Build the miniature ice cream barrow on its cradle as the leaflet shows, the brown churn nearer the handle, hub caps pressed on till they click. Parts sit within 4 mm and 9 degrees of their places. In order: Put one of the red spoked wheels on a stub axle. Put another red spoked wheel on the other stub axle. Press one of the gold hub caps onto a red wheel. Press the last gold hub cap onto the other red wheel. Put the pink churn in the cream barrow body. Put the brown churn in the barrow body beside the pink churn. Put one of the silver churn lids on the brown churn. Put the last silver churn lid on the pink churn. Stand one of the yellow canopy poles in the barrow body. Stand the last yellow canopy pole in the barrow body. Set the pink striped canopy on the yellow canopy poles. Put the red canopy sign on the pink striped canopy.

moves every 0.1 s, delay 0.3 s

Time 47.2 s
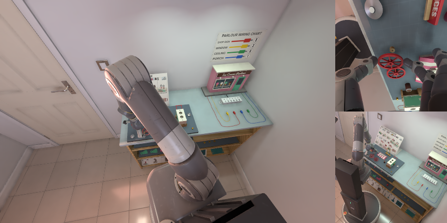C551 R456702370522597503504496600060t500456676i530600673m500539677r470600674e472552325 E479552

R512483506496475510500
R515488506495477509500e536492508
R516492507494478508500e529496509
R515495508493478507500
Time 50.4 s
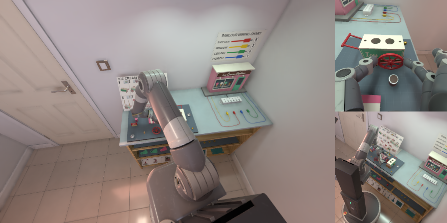C551 R509699392590542510511499401060t500457676i530600673m500539677r470600674e482583356 E479552

hold
hold
R501500500
R503500500
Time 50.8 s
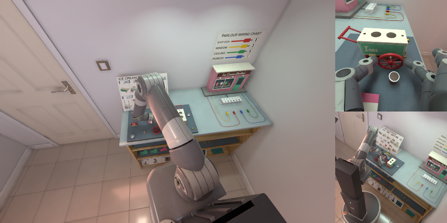C551 R509704392590541512513500401060t500457676i530600673m500539677r470600674e480586357 E479552

R504499500
R504499501
R504500501
R504500501
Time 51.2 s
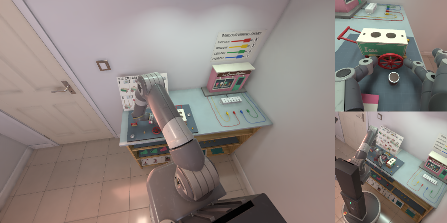C551 R510704392590541512513500401060t500457676i530600673m500539677r470600674e481586357 E479552

R505500501
R504501500
R502501500
hold
